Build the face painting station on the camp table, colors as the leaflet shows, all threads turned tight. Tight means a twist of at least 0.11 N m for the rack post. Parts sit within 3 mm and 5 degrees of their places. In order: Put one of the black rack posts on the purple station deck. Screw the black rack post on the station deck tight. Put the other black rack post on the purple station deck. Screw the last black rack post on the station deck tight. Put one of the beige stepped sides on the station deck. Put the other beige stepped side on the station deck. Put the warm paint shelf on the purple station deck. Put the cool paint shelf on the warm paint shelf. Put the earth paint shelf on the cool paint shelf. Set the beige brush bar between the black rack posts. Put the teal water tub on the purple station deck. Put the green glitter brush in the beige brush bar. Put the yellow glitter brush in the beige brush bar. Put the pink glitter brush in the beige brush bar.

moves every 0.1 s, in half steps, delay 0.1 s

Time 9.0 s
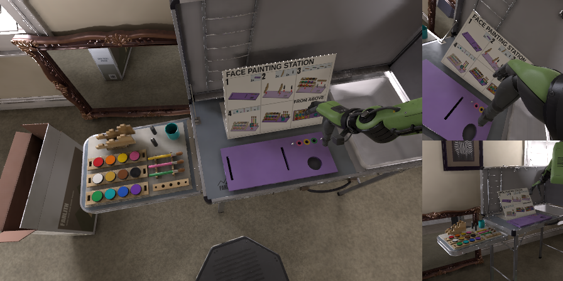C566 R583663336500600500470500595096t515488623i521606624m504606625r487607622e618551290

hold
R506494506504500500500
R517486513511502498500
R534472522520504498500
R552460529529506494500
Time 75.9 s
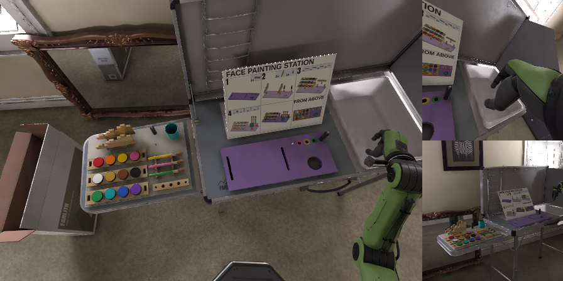C566 R632676326505595531547471583018t515523624i515570625m506543574r490540566e620692243

B501500505
B503500514
B505500526
R497500502 B507500536
R497500502500500500500 B510500545
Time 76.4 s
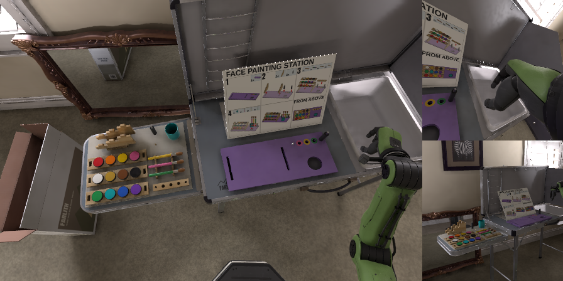C566 R627675330504595531545471585018t515523624i515570625m506543574r490540566e617692246

B512501553
B513501561
R498500501 B514501567
R497500499 B515501572
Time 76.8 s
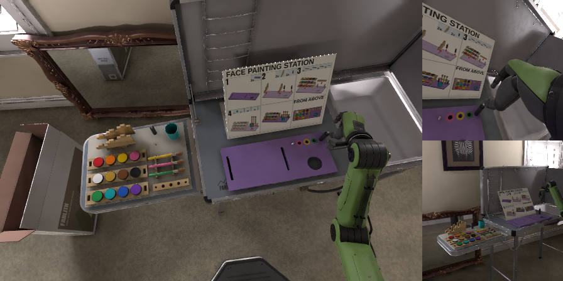C566 R601676344499595531532471590018t515523624i515570625m506543574r490540566e604692260

B516501578
B517501582
R497498499500500500500 B518501585
B518501585
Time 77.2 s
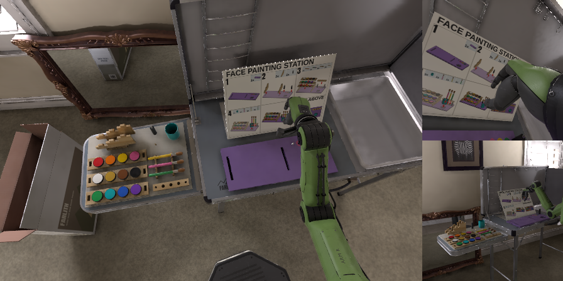C566 R559676357492595530511471595018t515523624i515570625m506543574r490540566e581692276

B518502586
B518502585
B518501582
R500500500 B517501577
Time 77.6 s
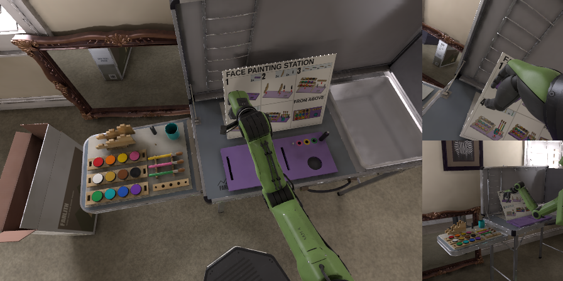C566 R510675361485595527487471595018t515523624i515570625m506543574r490540566e551692287

B516501573
B514501568
B513501561
B511501553
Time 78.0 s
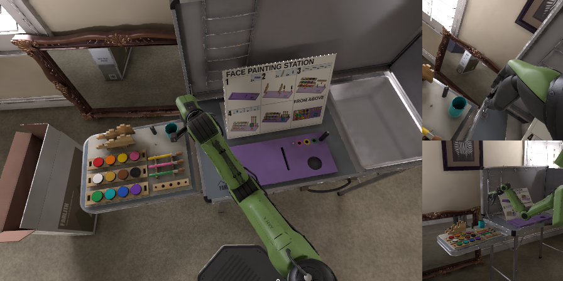C566 R468676355480595523468471590018t515523624i515570625m506543574r490540566e524692292

R502500499 B509501544
R503500501 B507501535
B506500525
B504500515
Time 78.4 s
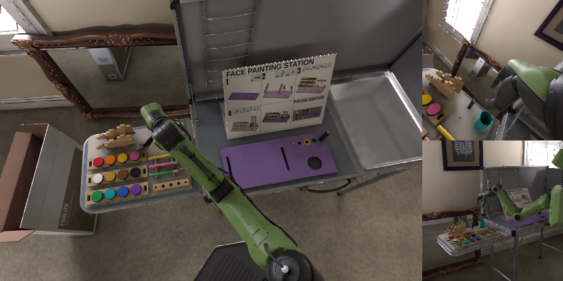C566 R443676347477595521456471585018t515523624i515570625m506543574r490540566e507692291

R503498501500500500500
hold
hold
hold
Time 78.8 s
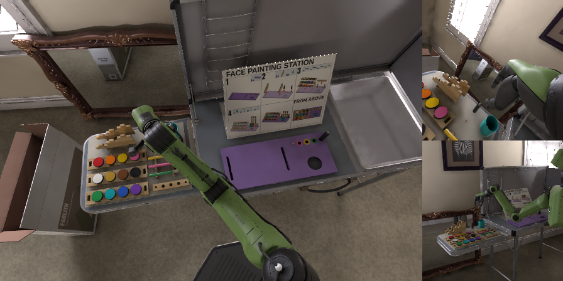C566 R439675345477595520454471584018t515523624i515570625m506543574r490540566e504692291

hold
R494508510499500498500t500499500i500501500
R490518522497500495500
R482532536493500492500
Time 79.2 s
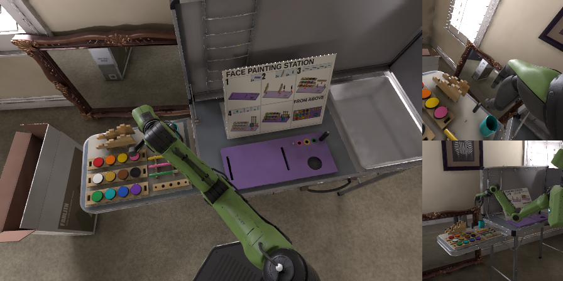C566 R439676346477595520454471584019t515523624i515570625m506543574r490540566e504692291

R477546547491500489500
R476556554490500487500
R478564553489500486500
R482568548489500486500
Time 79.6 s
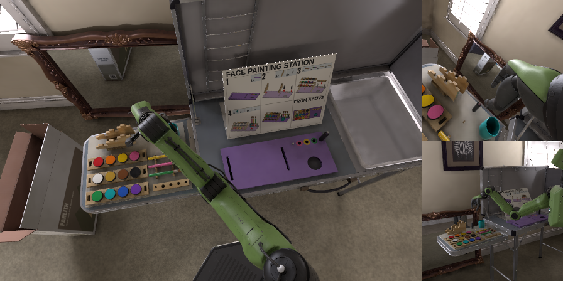C566 R435685354484598514452480586020t515523624i515571625m506543574r490540566e501688293

R486570543489498486500
R492574537487498487500
R495572531488498488500
R499558522492500491500
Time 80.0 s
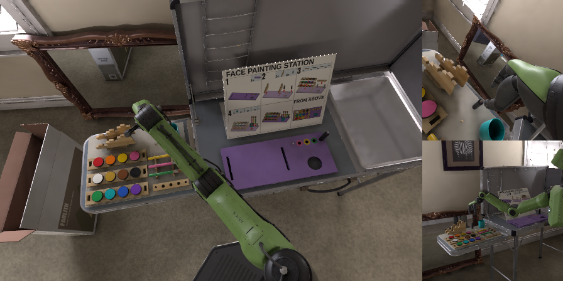C566 R432699363495600505450493586020t515523624i515571625m506543574r490540566e498681294

R501538513494498494500
R503518505
R501506502499500498500
hold
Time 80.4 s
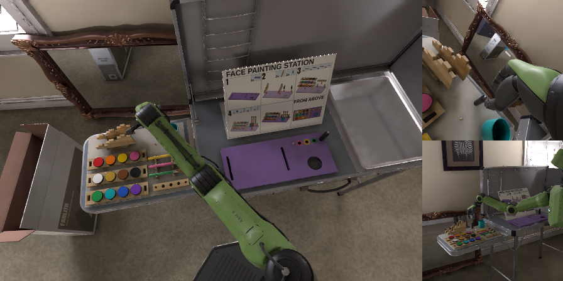C566 R432708366500600500449500586020t515523624i515571625m506543574r490540566e496677295

hold
R502512499
R502528499
R502540499
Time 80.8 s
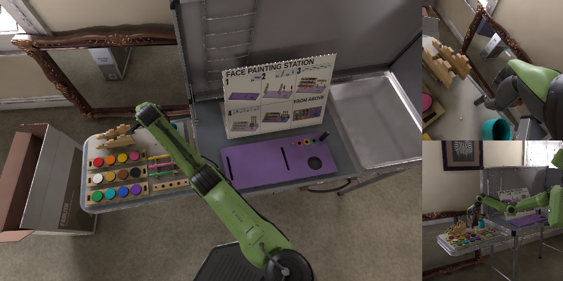C566 R432709366500600500449500586020t515523624i515571625m506543574r490540566e496678295

R500544500
R500542500
R500534500
R499522498
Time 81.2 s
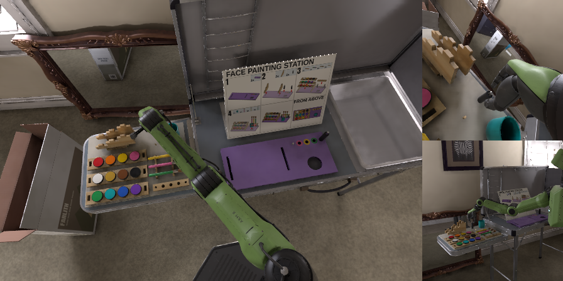C566 R432718366500600500449500586020t515523624i515571625m506543574r490540566e497680294

R499512498501500502500
R502506499
hold
hold
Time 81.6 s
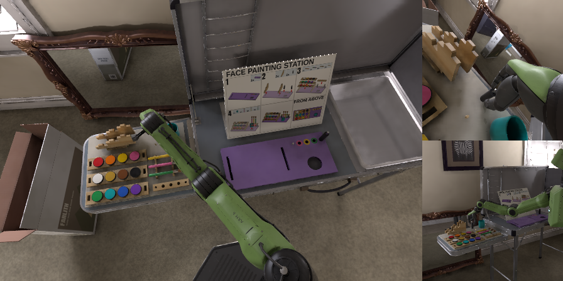C566 R432721366500600500449500586020t515523624i515571625m506543574r490540566e497682294

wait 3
R499498498
hold
hold
R500500500
hold
Rt500504500i500497500
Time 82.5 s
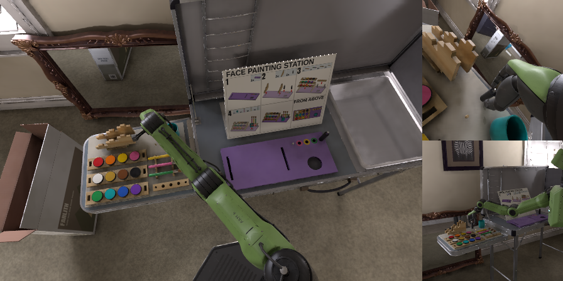C566 R432721366500600500449500586020t515523624i515571625m506543574r490540566e497682294

Rt500505500i500496500
Ri500496500
Rt500504500i500496500
Rt500504500i500496500
Rt500504500i500496500
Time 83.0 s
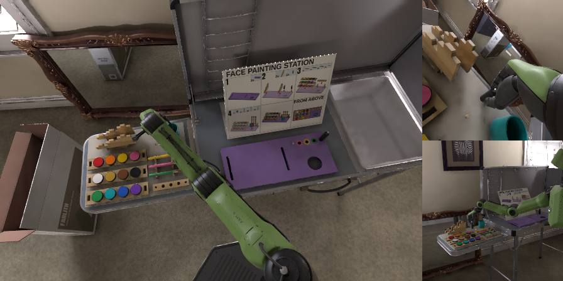C566 R432721366500600500449500586012t515528624i515567625m506543574r490540566e497682294

Rt500504500i500495500
Rt500504500i500495500
Rt500499500i500499500
Rt500505498i500495498m500500499r500500499
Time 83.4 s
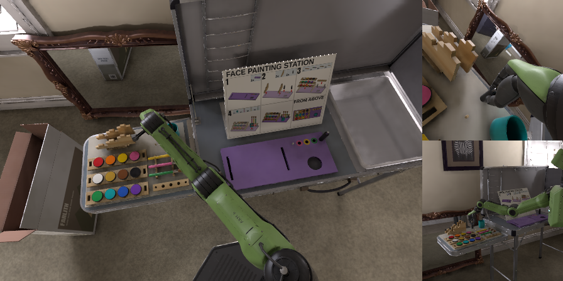C566 R432721366500600500449500586007t515531625i515563626m506543574r490540566e497682294

Rt501511496i501490496m500500497r500500497
Rt501515495i502487495
Ri502488496m500500497r500500497
R500496500t501513496m500500497r500500497
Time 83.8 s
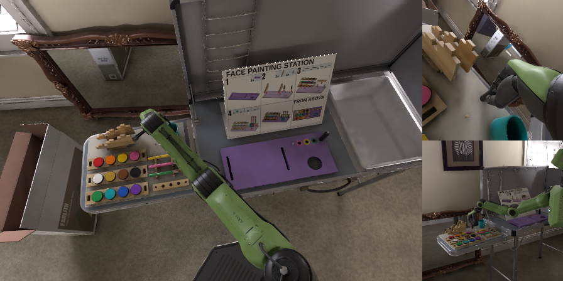C566 R432721366500600500449500586005t515532624i515561625m506544572r490540564e497682294

R500490500m500500497
R500482500m500500497r500500497
R500474500
R500464500m500500497r500501497
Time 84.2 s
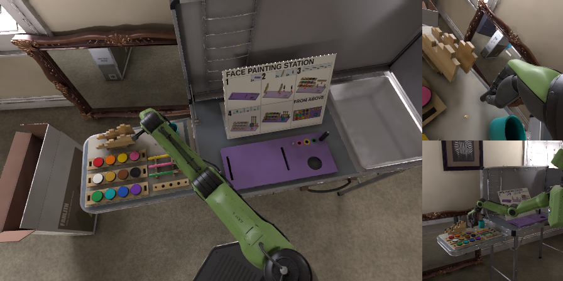C566 R432719366500600500449500586005t515532624i516561625m506544569r490540560e497682294

R500458500
R500462500m500500497r500501498
R500472500
R500484500m500501497r500501499
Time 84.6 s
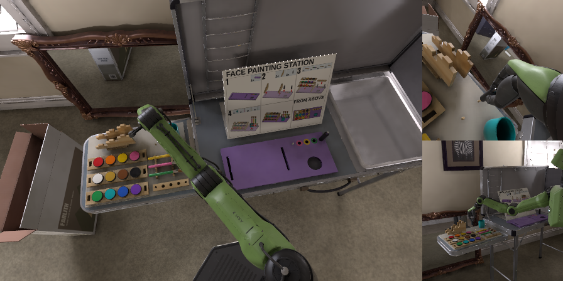C566 R432712366500600500449500586005t515532624i516561625m506544566r490541557e497679295

hold
hold
Rr500501499
R501498502500502500500
R508482505502504503500
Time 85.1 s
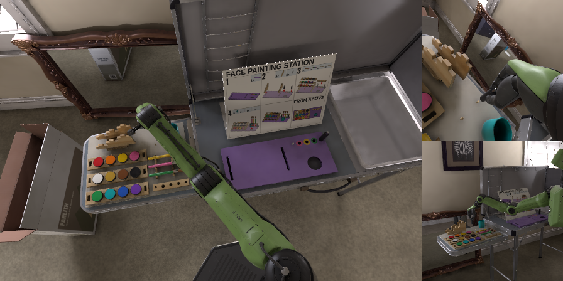C566 R432710366500600500449500586006t515532624i516561625m506545563r490542556e496678295

R518462510506508506500
R534436515511512510500
R548414514515516514500
R558402507516518516500
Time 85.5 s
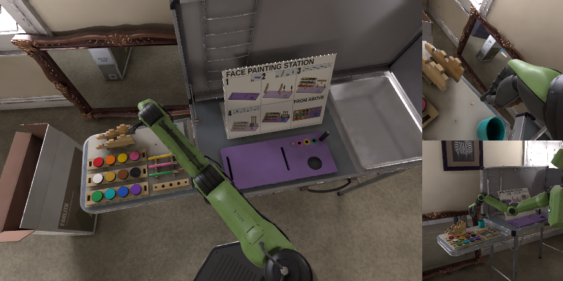C566 R435703368496600504454494589006t515533624i516561625m506545563r490543556e499680296

R559402497517518518500
R561404485519516517500
R558408477518514515500
R548428476514510512500
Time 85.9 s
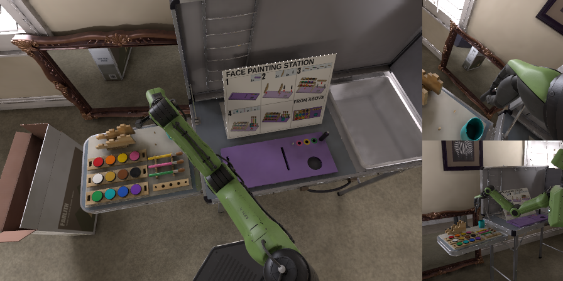C566 R447683368485597519467477592006t515533624i516561625m506545563r490543556e508685299

R533452481510506508500
R516478488505504504500
hold
hold
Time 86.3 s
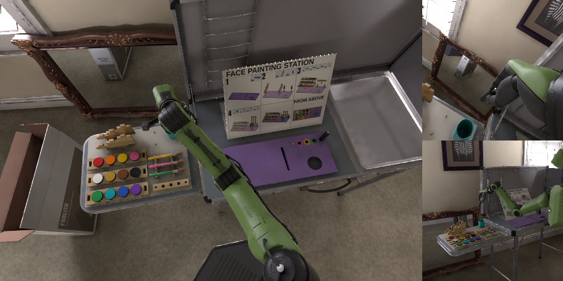C566 R454671365480594527474468591006t515533624i516561625m506545563r490543556e514687301

hold
hold
B494500492
B485500479
R506498499 B473501462
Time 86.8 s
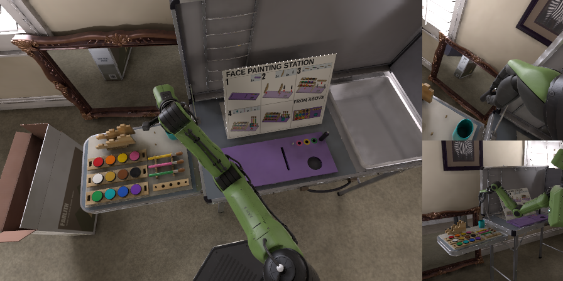C566 R455672365480594527474468591006t515533624i516561625m506545563r490543556e515687300

B463502448
R508496498 B455503437
B450503430
B446504426
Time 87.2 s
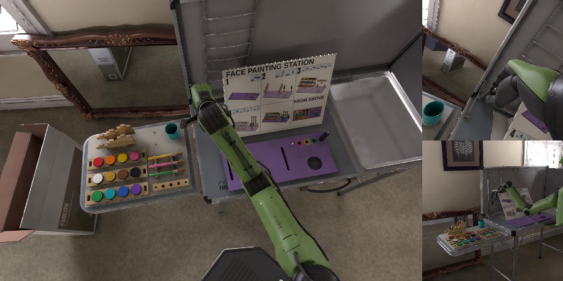C566 R492672366484594530487468594006t515533624i516561625m506545563r490543556e542687294

R499498498 B445504424
B447504427
B451503434
B458502444
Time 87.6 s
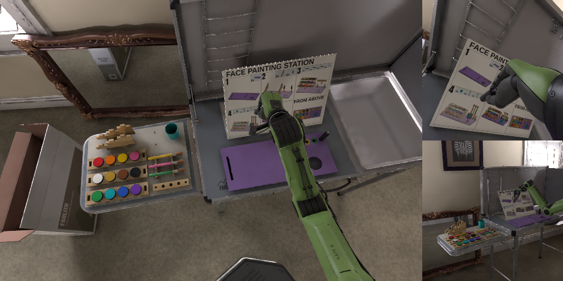C566 R549671357490594533508468594006t515533624i516561625m506545563r490543556e581687276

B466502455
B477501468
R497502502 B488501484
hold
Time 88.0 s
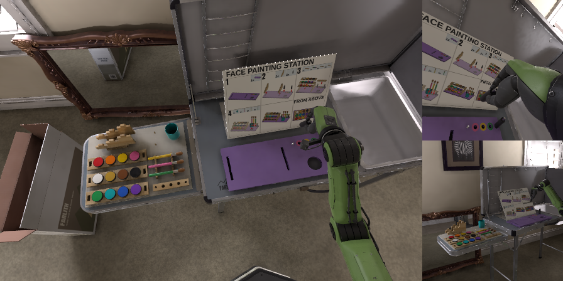C566 R583671344495594534521468592006t515533624i516561625m506545563r490543556e605687260

hold
hold
R502498499
hold
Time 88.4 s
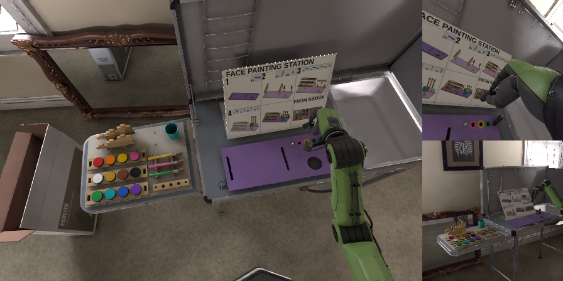C566 R584672344495594534521468592006t515533624i516561625m506545563r490543556e605687259

hold
hold
hold
R499512503496500500500 B500500500
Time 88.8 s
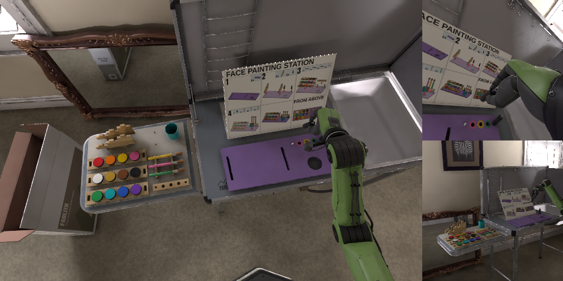C566 R584672344495594534521468592006t515533624i516561625m506545563r490543556e605687259

R500526507490500499500
R498548513482500497500
R498566515475500496500
R494578513472500496500
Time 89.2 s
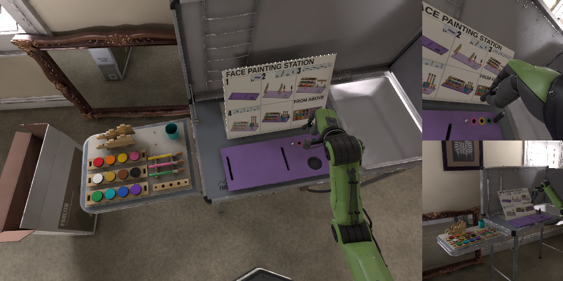C566 R584677345496596527521474594006t515533624i516561625m506545563r490543556e604687260

R493580509472500496500
R495576503475500496500
R496568500477500497500
R497554499485500498500
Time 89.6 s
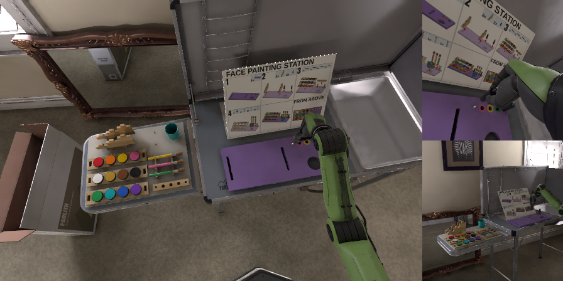C566 R583693346498600507520493598006t515533624i516561625m506545563r490543556e600686260

R497538499
R499524498
R499512498500500500500
hold
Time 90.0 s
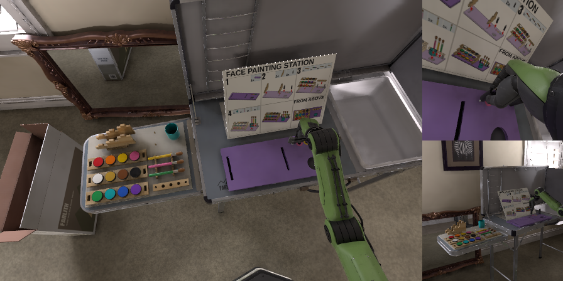C566 R582702346499600500520500598006t515533624i516561625m506545563r490543556e599687259

R500500500
hold
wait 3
R500502500
R500504500
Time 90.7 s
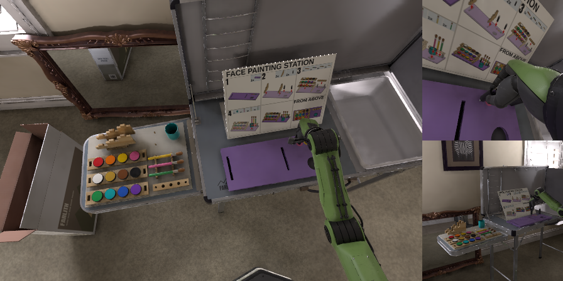C566 R583703346499600500520500598006t515533624i516561625m506545563r490543556e600687259

R499506498499498498500
R499506498
R497506499
R498508501
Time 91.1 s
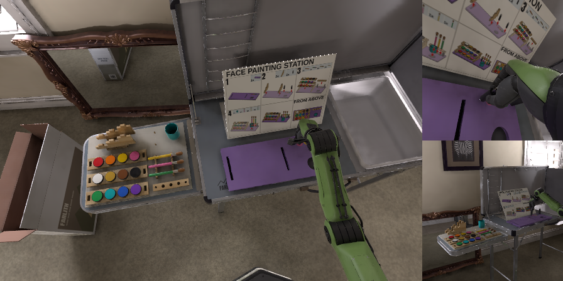C566 R583704346500600500519500598006t515533624i516561625m506545563r490543556e600688259

R500508500
R500510500
R500508500
R499510498
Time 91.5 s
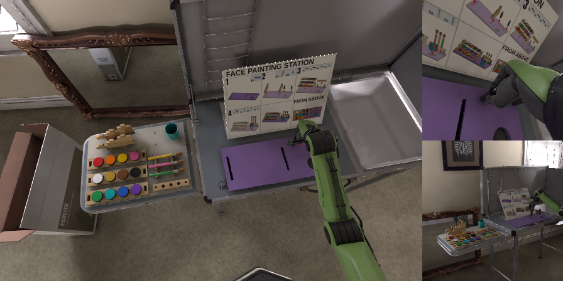C566 R582706346500600500519500598006t515533624i516561625m506545563r490543556e600688259

R499508498
R500508500
R501508502
R501508502
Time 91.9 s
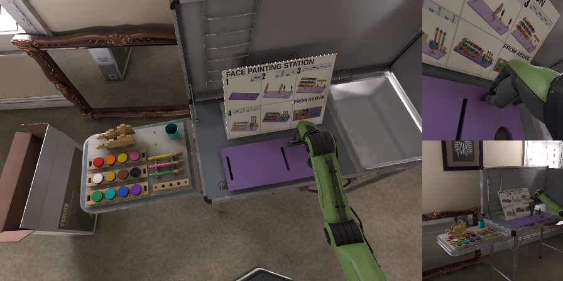C566 R582707346500600500519500598006t515532624i516561625m506545563r490543556e600689258

hold
R501502502
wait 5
Rt502516495i503485495
Rt501506498i501494498m500500501r500500501
Rt500495500i500505500m500500502r500499502
R498502501t498496500i501505500m500500503r500499503
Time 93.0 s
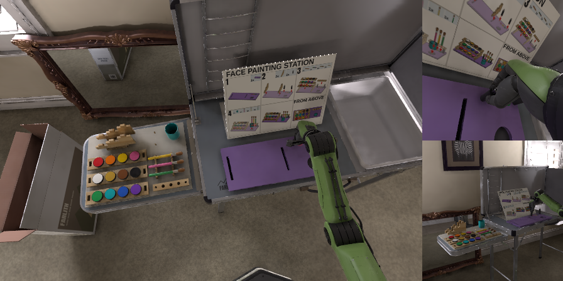C566 R583707346500600500519500598006t515532624i516561625m506545563r490543556e600689258

Rt493498500i506503500m500500503
Rt488502500i510498500r500500502
Rt487506500i511494500m500500502
Rt493507500i507493500r500500501
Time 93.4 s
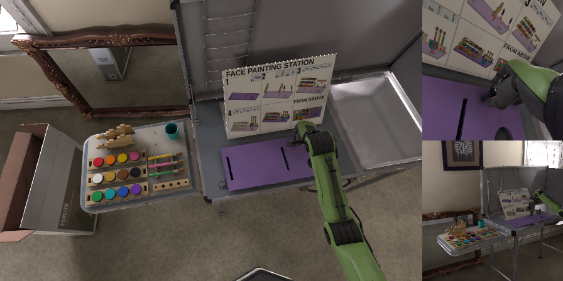C566 R582707346500600500519500598011t509529624i522564625m506545566r490542559e600689258

Rt501510500i500491499m500500502r500500501
Rt509513498i494488496
Rt512514497i493486495r500500501
Rt513509499i495491497
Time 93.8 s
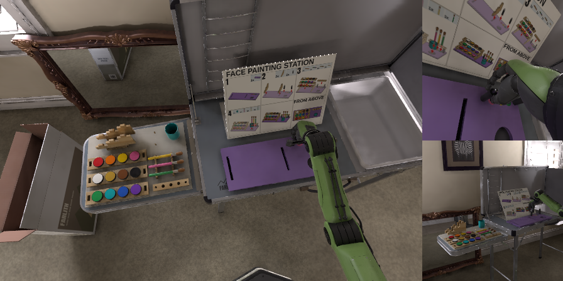C566 R582707346500600500519500598000t503537624i527555624m506545568r490542560e600689258

Rt512507499
Rt512508498i496491496
Rt512510496i496490495r500500501
Ri496489494m500500501
